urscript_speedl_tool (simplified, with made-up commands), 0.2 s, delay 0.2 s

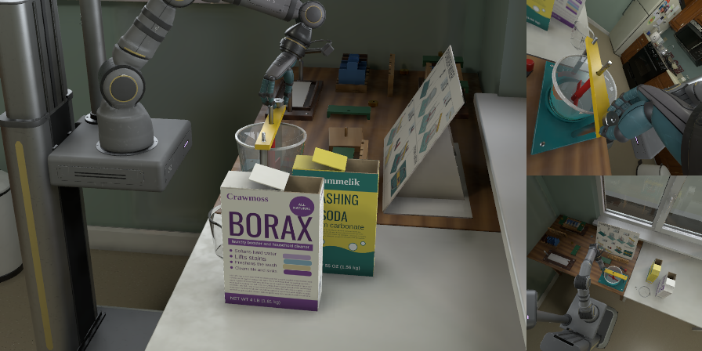R 27 646 1797, 1 100 0, -81 1 -59, 26, tips 12 19 104, 18 56 105, 4 58 105. Base. Camera 821, -1 42 91, 100 1 0

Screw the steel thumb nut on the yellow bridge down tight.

speedl(in_tool([-0.002, -0.003, -0.005, -0.02, 0.01, -1.97]), a=5)
rq_move(161)
set_thumb([0.000, 0.000, 0.000])
set_index([0.000, 0.000, 0.000])
set_middle([0.000, 0.000, 0.000])
set_base([0.000, 0.000, 0.00])
